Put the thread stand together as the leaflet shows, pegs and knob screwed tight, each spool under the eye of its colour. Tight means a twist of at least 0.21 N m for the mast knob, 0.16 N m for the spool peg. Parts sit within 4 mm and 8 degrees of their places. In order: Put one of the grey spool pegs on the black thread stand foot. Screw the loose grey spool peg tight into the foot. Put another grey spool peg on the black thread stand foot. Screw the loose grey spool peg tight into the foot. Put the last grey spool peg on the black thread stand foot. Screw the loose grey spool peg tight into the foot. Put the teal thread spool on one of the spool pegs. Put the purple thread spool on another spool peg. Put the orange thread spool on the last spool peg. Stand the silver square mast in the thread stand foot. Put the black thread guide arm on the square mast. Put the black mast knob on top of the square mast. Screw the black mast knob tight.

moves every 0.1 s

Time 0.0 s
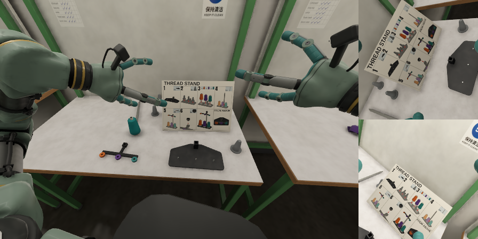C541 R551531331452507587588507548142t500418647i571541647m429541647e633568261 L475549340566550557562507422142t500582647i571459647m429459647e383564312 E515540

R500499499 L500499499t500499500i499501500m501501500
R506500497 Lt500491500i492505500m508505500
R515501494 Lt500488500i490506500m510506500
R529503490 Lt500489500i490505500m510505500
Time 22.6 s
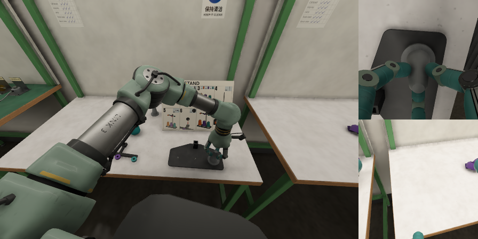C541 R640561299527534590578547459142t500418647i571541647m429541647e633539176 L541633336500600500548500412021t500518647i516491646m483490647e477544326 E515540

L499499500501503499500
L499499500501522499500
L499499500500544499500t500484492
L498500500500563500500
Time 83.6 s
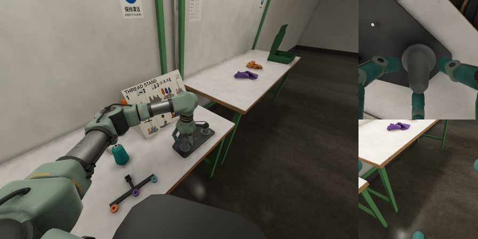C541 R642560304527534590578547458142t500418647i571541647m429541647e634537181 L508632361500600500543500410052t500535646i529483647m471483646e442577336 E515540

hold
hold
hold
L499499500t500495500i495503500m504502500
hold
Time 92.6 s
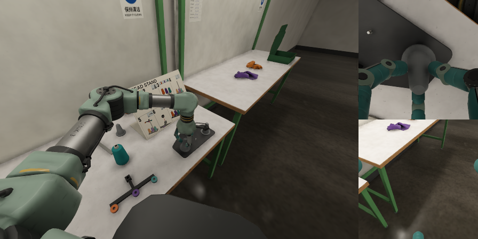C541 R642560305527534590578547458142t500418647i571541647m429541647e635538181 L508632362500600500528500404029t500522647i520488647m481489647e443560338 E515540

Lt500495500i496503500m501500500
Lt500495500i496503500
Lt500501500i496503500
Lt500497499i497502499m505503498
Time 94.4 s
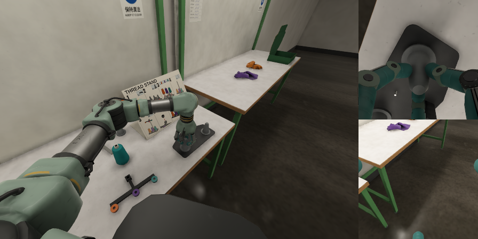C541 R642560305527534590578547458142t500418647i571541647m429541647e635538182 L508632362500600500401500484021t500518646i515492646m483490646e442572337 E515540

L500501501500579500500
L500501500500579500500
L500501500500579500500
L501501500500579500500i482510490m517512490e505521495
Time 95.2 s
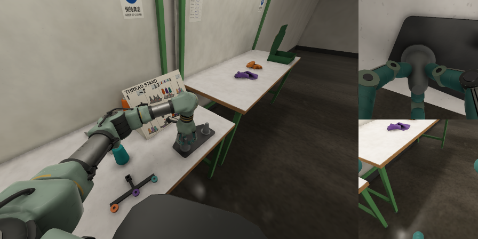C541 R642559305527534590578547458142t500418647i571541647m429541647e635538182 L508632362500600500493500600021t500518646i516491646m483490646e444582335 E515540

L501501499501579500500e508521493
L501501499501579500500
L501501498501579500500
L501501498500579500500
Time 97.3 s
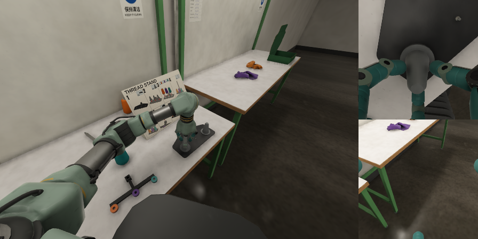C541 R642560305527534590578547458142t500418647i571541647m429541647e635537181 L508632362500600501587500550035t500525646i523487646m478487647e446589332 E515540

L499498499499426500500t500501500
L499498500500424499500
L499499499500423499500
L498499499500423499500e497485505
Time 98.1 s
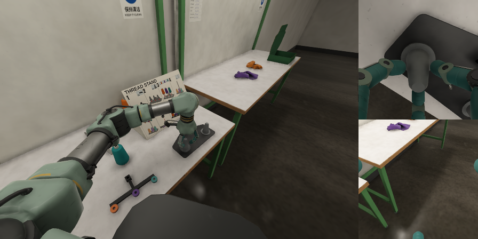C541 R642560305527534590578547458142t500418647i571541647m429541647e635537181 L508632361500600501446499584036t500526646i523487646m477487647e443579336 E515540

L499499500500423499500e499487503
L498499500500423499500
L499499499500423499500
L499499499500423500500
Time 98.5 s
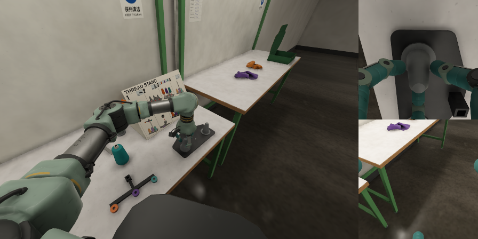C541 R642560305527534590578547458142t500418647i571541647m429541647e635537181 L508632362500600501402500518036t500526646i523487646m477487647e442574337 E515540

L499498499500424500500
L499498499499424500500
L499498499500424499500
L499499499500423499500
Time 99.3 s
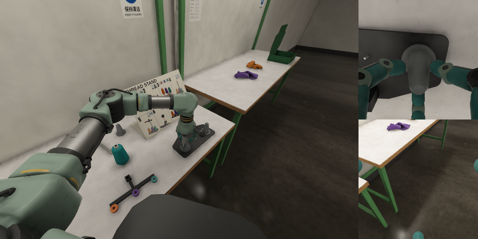C541 R642560305527534590578547458142t500418647i571541647m429541647e635537181 L508632362500600500488500401036t500526646i523487646m477487647e442563338 E515540

L499498500500427500500
L499499499500446499500
L499498499500468499500
hold
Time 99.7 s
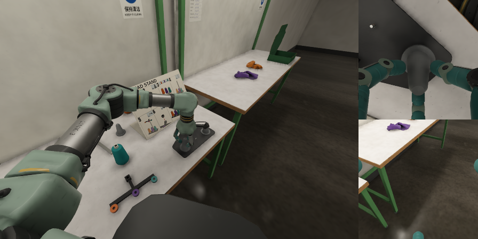C541 R642559304527534590578547458142t500418647i571541647m429541647e634537181 L508632361500600500543500410036t500526646i523487646m477487647e443558339 E515540

hold
hold
hold
Lt500497500i497502500m504502500
Lt500496500i496503500
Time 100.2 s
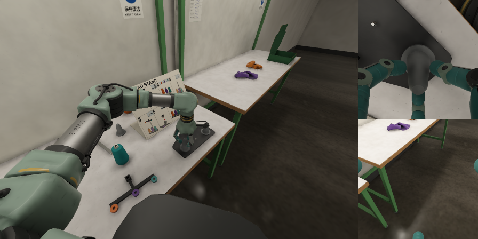C541 R642559304527534590578547458142t500418647i571541647m429541647e634537181 L508632361500600500544500410033t500524646i521487646m479488647e443558338 E515540

Lt500496500m504503500
Lt500496500i496502500m505503500
Lt500496500i496502500m500500499
Lt500496500i496502500m500500499
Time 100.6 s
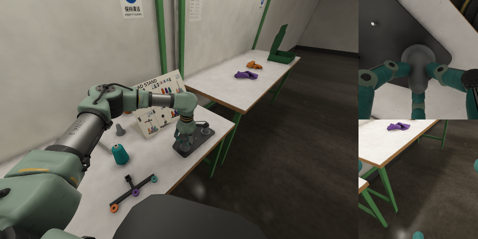C541 R642559304527534590578547458142t500418647i571541647m429541647e635537181 L508632361500600500544500410025t500519647i517490647m481489647e443558338 E515540

Lt500501500i496503500
Lt500496498i494504497m508505497
Lt500492496i490506494m514508494
Lt500490496i488507493m516509493
L499499499500503500500
L499499499500522500500m514507494
L499500499500543500500
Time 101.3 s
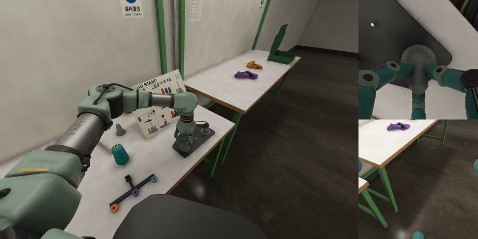C541 R642559304527534590578547458142t500418647i571541647m429541647e635537181 L508632361500600500540500409021t500518646i515491646m482490646e443558338 E515540

L499500499500562500500t500491496
L499501499500570500500
L499501500500573500500t500490495i487508492m516508492
L499502500500574500500t500488494i485509491m518509491
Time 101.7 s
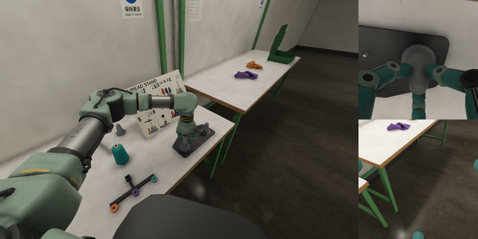C541 R642559305527534590578547458142t500418647i571541647m429541647e635537182 L508632361500600500474500403021t500518646i515491646m482491646e442562338 E515540

L499502500500575500500t500487494i483509490m520510490
L499501500500575500500e500523497
L499501500500575500500
L499502500500575500500t500486493m519509490
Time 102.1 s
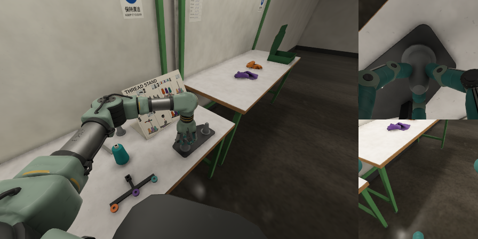C541 R642559305527534590578547458142t500418647i571541647m429541647e635538182 L508632362500600500413500451021t500519646i515492646m482491646e442568338 E515540

L499501500501575500500
L500501500501575500500
L500501500500575500500
L500501500500575500500
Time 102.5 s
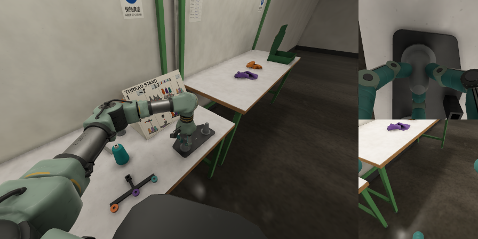C541 R642559305527534590578547458142t500418647i571541647m429541647e635538182 L508632362500600500404500528021t500518646i516492646m483491646e442573337 E515540

L500501500500575500500
L501501500500575500500
L501501500500575500500e506521495
L501501500500575500500
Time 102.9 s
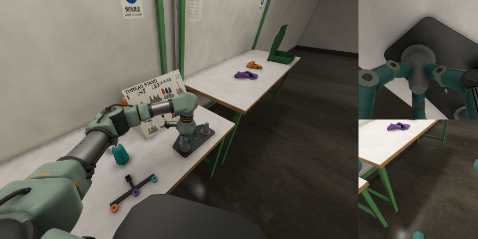C541 R642559305527534590578547458142t500418647i571541647m429541647e635538182 L508632362500600500452500588021t500518645i516492646m483491646e443578336 E515540

L501501499500575500500
L501501499500575500500
L501501499500575500500
L501501499500575500500
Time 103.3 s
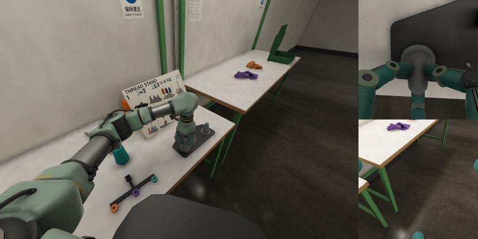C541 R642559305527534590578547458142t500418647i571541647m429541647e635537182 L508632362500600500529500596021t500518645i516491646m483490646e444583335 E515540

L500501499500575500500e508520493
L500501498500575500500
L500501498500575499500
L500502498500571499500
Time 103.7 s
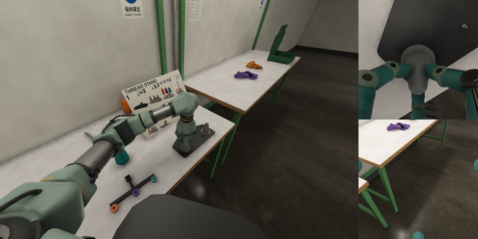C541 R642560305527534590578547458142t500418647i571541647m429541647e635537182 L508633362500600500589500546021t500518645i516491646m483490646e446589333 E515540

L500501498500553500500
hold
hold
hold
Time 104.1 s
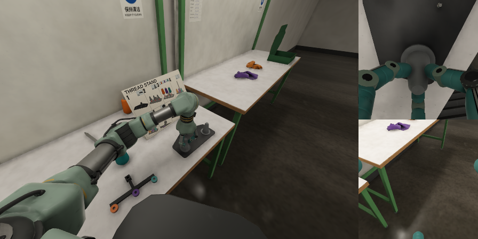C541 R642560305527534590578547458142t500418647i571541647m429541647e635538182 L508633362500600500600500503021t500517645i516491646m483490646e447591332 E515540

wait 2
Lt500491496i486507493m514508494
L499500499500499499500t500497499i495502498m505503498
L499499499500497499500t500501500i501500500m499500500
L499499499500492499500t500502500i502499500m498499500
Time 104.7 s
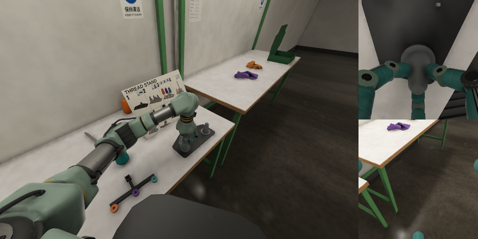C541 R642560305527534590578547458142t500418647i571541647m429541647e635538182 L508633362500600500600500502023t500519646i517490646m482490646e447591332 E515540

L499499499500482500500t500503500i503499500m498499500
L499499499500470500500t500503500i503498500m497498500e500496502
L499498499500453500500
L499498499500439500500t500502500i502498500
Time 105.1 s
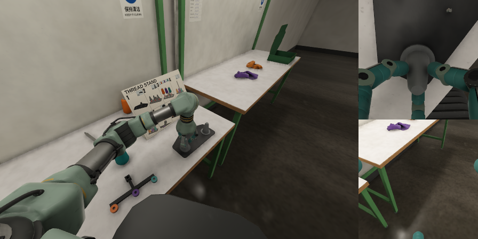C541 R642560305527534590578547458142t500418647i571541647m429541647e634538181 L508633362500600500596500528030t500522646i520489646m479488646e446590332 E515540

L499498499500430500500t500502500
L499498499500426500500t500503501i502499500m499500500e496485505
L499499499500424499500
L499498499500423499500
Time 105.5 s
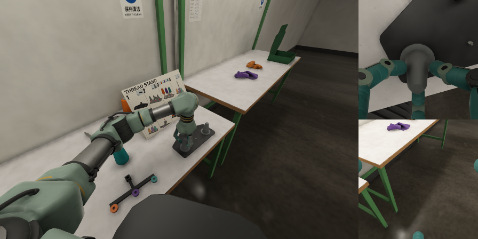C541 R642559305527534590578547458142t500418647i571541647m429541647e634537181 L508632362500600500551500586034t500525646i522488646m478487646e444585334 E515540

L499499499500423500500
L499498499500423500500t500501500
L499499499500423500500
L499498500500423499500e499484504
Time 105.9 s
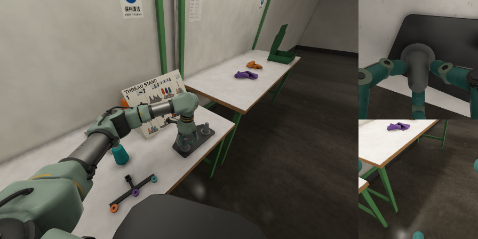C541 R642559305527534590578547458142t500418647i571541647m429541647e635537181 L508632361500600500472500596035t500526646i522487646m478487646e443579336 E515540

L499499500500423499500
L499499499500423499500
L499499499500423500500
L499499499499424500500
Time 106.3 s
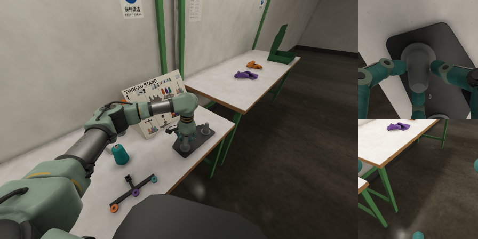C541 R642560304527534590578547458142t500418647i571541647m429541647e635537181 L508633361500600501411500545035t500526646i522487646m478487646e442574337 E515540

L499498499499424500500e500486502
L498498500500423499500
L498498499500423500500
L499499499500423500500
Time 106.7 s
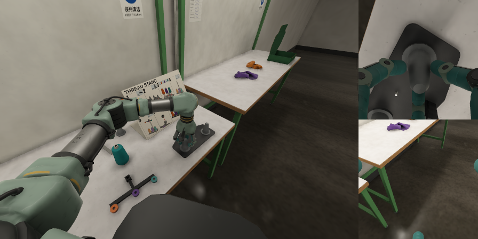C541 R642560305527534590578547458142t500418647i571541647m429541647e634537181 L508633362500600500406500466035t500526646i522487646m478487646e442569337 E515540

L499499499500423499500
L499499499500423499500
L499498499500423499500
L499498499500423500500
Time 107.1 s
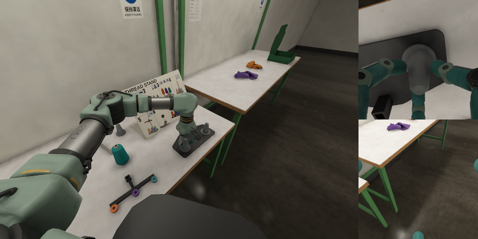C541 R642560305527534590578547458142t500418647i571541647m429541647e634537181 L508633361500600500461500408035t500526646i522487646m478487646e442563338 E515540

L499498499500423500500
L499499500500427500500
L499499500500446499500
L499499500500468499500
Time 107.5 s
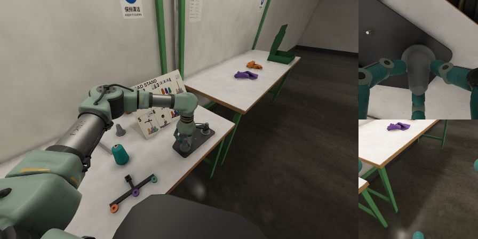C541 R642560304527534590578547458142t500418647i571541647m429541647e634537181 L508633361500600500535500406035t500526646i522487646m478487646e443558339 E515540

hold
hold
hold
hold
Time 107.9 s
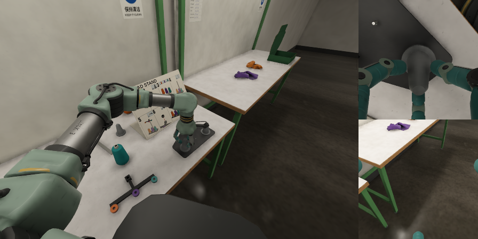C541 R642560304527534590578547458142t500418647i571541647m429541647e635537181 L508633362500600500546500411035t500526646i522487646m478487646e443557339 E515540

Lt500496500i497501500m503502500
Lt500495500i497502500m504502500
Lt500495500i497502500m504502500
Lt500495500i497502500m504502500
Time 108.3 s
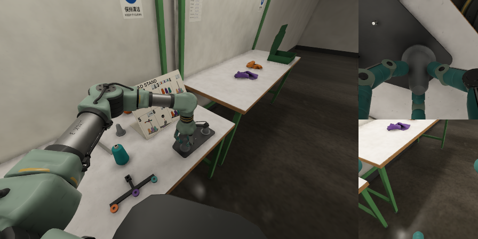C541 R642560304527534590578547458142t500418647i571541647m429541647e635537181 L508633362500600500546500411028t500521646i519489646m481489647e443557339 E515540

Lt500495500i496502500m500499500
Lt500501500
L499499499t500501500i496502501
Lt500498499i499500500m502502499
Lt500491497i493504496m509506496
Lt500489496i490506494m512507495
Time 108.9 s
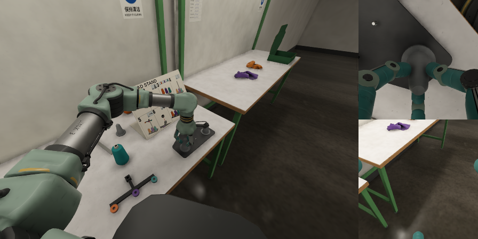C541 R642560305527534590578547458142t500418647i571541647m429541647e634537181 L508633362500600500546500411023t500519647i516491646m481489646e443557339 E515540

L498499499500504500500t500489496i488507494m513508494
L498499499500522500500t500489495i488507493m513508493
L498500500500544500500e501516500
L499500500500561500500
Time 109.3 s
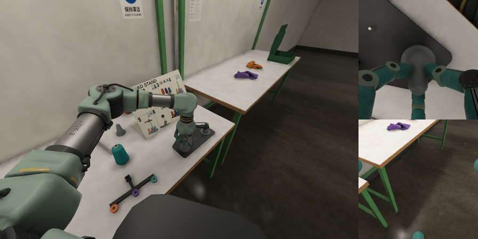C541 R642560305527534590578547458142t500418647i571541647m429541647e634537181 L508633361500600500530500405022t500518646i515491646m482490646e443558338 E515540

L499500500500570500500m514507494
L499501500501573500500t500488495i487508493m516507493
L499501500501574500500t500486494i485509492m518508492
L499501500501575500500t500485493i484510491m519509490
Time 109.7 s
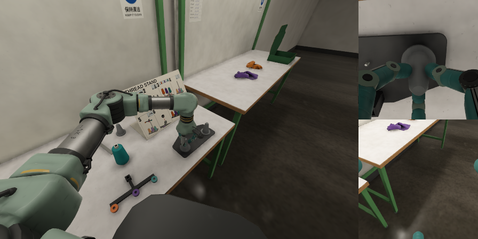C541 R642560305527534590578547458142t500418647i571541647m429541647e635538182 L508633361500600500457500410021t500518646i515491646m482490646e442564338 E515540

L499501500500575500500
L499501501500575500500
L499501501500575500500t500484492m519508490
L500501501501575500500
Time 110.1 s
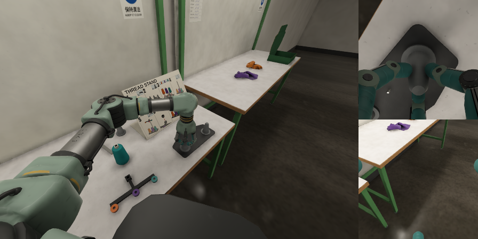C541 R642560305527534590578547458142t500418647i571541647m429541647e635538182 L508633362500600500406500467021t500518646i516492646m483490646e442569338 E515540

L500501500501575500500e502522496
L501501500501575500500
L501501500500575500500
L501501500500575500500
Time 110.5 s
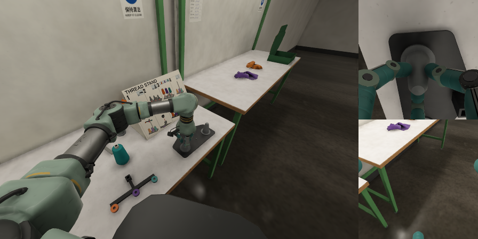C541 R642560305527534590578547458142t500418647i571541647m429541647e635538182 L508633362500600500410500544021t500518646i516492646m483489646e442575337 E515540

L501501500500575500500
L501501499500575499500i483508491m517510491
L501501499500575499500
L501501499500575499500
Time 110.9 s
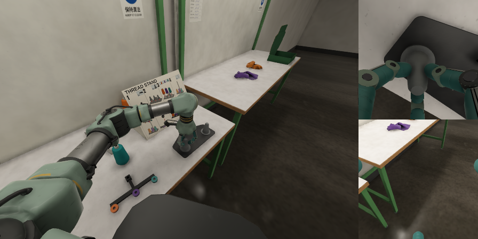C541 R642560305527534590578547458142t500418647i571541647m429541647e635538182 L508633362500600500469500595021t500517646i516491646m483489646e443579336 E515540

L501501498500575500500e507521494
L501501498500575500500
L501501498500575500500t500486493i482509490
L501501498500575500500
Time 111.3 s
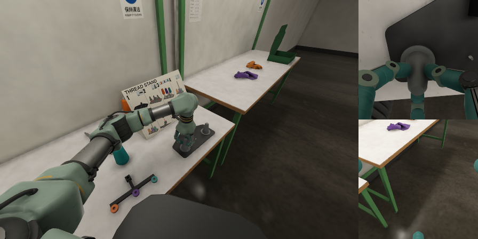C541 R642560305527534590578547458142t500418647i571541647m429541647e635538182 L508633362500600500546500589021t500517646i516491646m483489646e444585334 E515540

L501501498500575500500
L500501498500575500500
L500501498500572500500e509520493
L500501498500554499500
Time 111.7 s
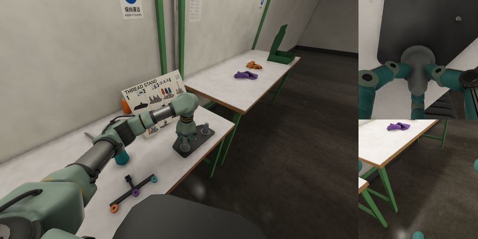C541 R642560305527534590578547458142t500418647i571541647m429541647e635538182 L508633362500600500595500530021t500517646i515491646m483489646e446589333 E515540

Li483509491m519509490
hold
hold
L499501498500501500500
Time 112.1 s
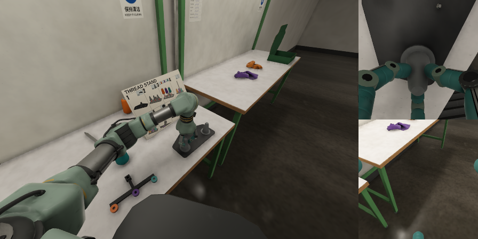C541 R642559305527534590578547458142t500418647i571541647m429541647e635537182 L508633362500600500600500503021t500517646i515491646m483489646e447591332 E515540

hold
Lt500489495i487507494m515507493
Lt500496498i495502498m505503498
L499500498500498500500t500501500i501500500m499500500
L499499498500496500500t500502500i502499500m498499500
